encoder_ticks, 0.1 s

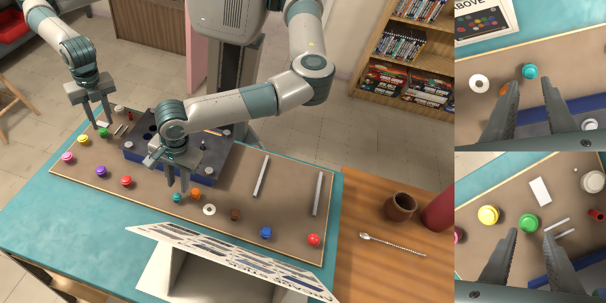R joints 78 45 -81 109 -98 93 8, 578 -239 89, 0 0 -100, -81 58 0, 38. L joints 89 19 -97 75 -88 83 -129, 705 89 91, -1 0 -100, -8 -100 0, 32. Torso joints 714. Base. Camera 1128 319 825, -62 -15 -77, -32 94 8
2931,2564,1132,3286,930,3107,2141,38,3065,2265,949,2898,1041,2995,578,32,714,0,0,2048

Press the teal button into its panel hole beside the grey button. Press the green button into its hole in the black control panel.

2922,2579,1129,3286,922,3100,2127,38,3055,2252,947,2868,1032,2983,573,32,714,0,0,2048
